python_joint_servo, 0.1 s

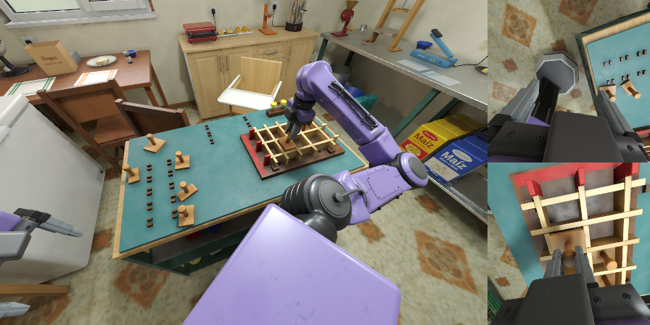R joints 112 127 93 122 -32 -143 -7, 243 -548 139, 7 3 -100, 85 -53 4, 22. L joints 159 33 52 116 -9 -95 116, 370 110 250, 0 0 -100, 48 -88 0, 94. Torso joints 669. Base. Head -52 52. Camera 96 -60 559, 38 -49 -78, -79 -61 0
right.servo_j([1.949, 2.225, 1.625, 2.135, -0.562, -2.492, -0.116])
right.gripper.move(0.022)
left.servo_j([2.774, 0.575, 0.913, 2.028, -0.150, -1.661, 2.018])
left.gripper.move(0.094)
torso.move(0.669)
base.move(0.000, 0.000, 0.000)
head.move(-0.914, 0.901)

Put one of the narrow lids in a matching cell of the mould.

right.servo_j([1.883, 2.177, 1.633, 2.132, -0.562, -2.508, -0.068])
right.gripper.move(0.000)
left.servo_j([2.772, 0.575, 0.913, 2.026, -0.150, -1.661, 2.018])
